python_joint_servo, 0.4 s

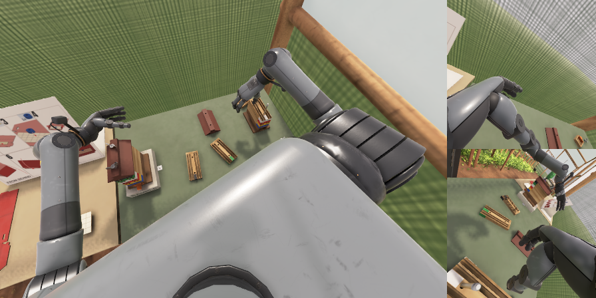R joints -9 49 11 111 82 -85 -75, 435 -390 146, 14 -7 -99, 17 98 -4, 71, tips 16 3 124, 28 91 125, 6 91 125, -13 40 66. L joints 17 28 -15 99 67 -53 50, 616 88 211, -9 -91 -40, -97 -2 25, 96, tips 17 13 122, 29 -106 123, 6 -107 125, -18 -107 121. Torso joints 760. Base. Camera 101 -34 692, 35 -24 -91, -57 -83 0
right.servo_j([-0.164, 0.850, 0.198, 1.944, 1.437, -1.490, -1.302])
right.gripper.move(0.071)
right.move_thumb(0.016, 0.003, 0.124)
right.move_index(0.028, 0.091, 0.125)
right.move_middle(0.006, 0.091, 0.125)
right.move_ring(-0.013, 0.040, 0.066)
left.servo_j([0.291, 0.490, -0.268, 1.731, 1.173, -0.925, 0.865])
left.gripper.move(0.096)
left.move_thumb(0.017, 0.013, 0.122)
left.move_index(0.029, -0.106, 0.123)
left.move_middle(0.006, -0.107, 0.125)
left.move_ring(-0.018, -0.107, 0.121)
torso.move(0.760)
base.move(0.000, 0.000, 0.000)

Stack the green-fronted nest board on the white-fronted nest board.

right.servo_j([-0.156, 0.775, -0.024, 2.052, 1.287, -1.372, -1.351])
right.move_thumb(0.017, 0.004, 0.124)
right.move_ring(-0.013, 0.041, 0.066)
left.servo_j([0.292, 0.489, -0.268, 1.729, 1.174, -0.925, 0.864])
